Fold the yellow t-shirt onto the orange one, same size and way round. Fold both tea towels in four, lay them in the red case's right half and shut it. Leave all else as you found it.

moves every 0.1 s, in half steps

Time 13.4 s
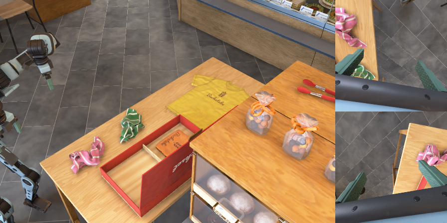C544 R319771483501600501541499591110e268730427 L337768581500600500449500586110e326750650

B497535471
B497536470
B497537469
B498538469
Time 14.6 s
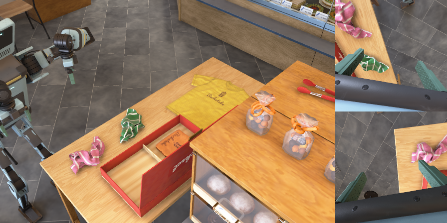C544 R322771504501600500565499576110e257730464 L367769593500600500475500597110e374750662

B498530475
B498527477
B498524480
B498521483
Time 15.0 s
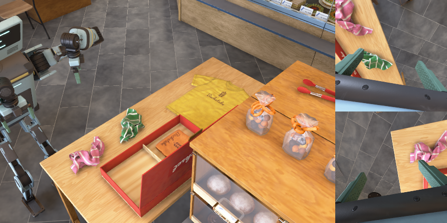C544 R324771509501600500570499571110e256730473 L375769595500600500482500598110e386750663

B498518485
B499515488
B499511491
B499508494
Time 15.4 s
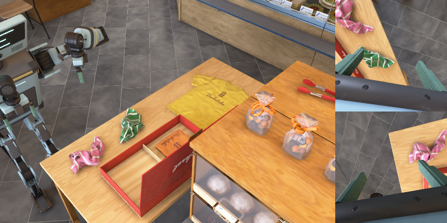C544 R325771512501600500573499569110e256730479 L379769596500600500486500599110e393750663

B499504497
hold
B500502500
B501504500
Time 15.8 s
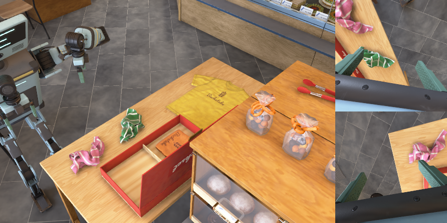C544 R325771512501600500573499568110e256730480 L379768596500600500486500599110e394750663

B501507500
B501510500
B501512500
B501514500
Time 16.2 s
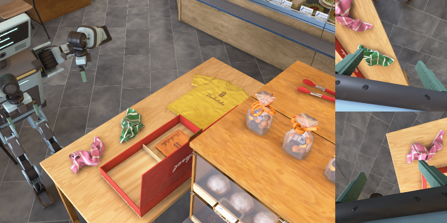C544 R328771515501600500573499568110e259730482 L383769598500600500486500599110e398750665

B501515500
B501518500
B501520500
B501522500
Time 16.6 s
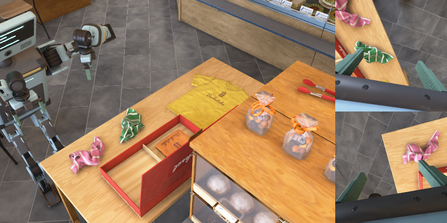C544 R334771519501600500573499568110e265730487 L389768603500600500486500599110e403750670

B501523500
B502525500
B502527500
B502529500
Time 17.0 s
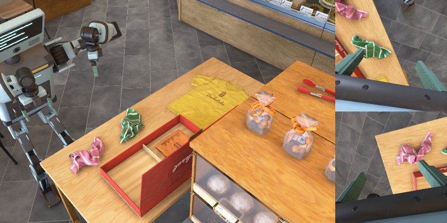C544 R342771526501600500573499568110e273730494 L397768610500600500486500599110e412750677

B502531500
B502532500
B502533500
B502534500
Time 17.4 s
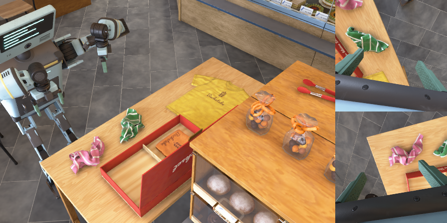C544 R353771535501600500573499568110e284730502 L408769619500600500486500599110e422750686

B502535500
B502537500
B502538500
B502539500
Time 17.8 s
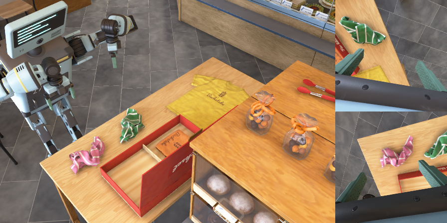C544 R365771545501600500573499568110e296730512 L420769629500600500486500599110e435750696

B503539500
B503539500
B503540500
B502541500
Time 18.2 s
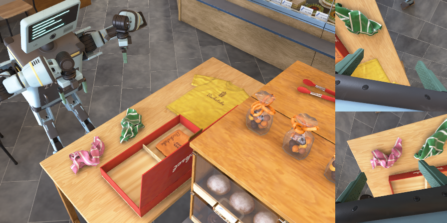C544 R379771556501600500573499568110e310730523 L433768639500600500486500599110e448750707

B502540500
B502540500
B503540500
B503541500
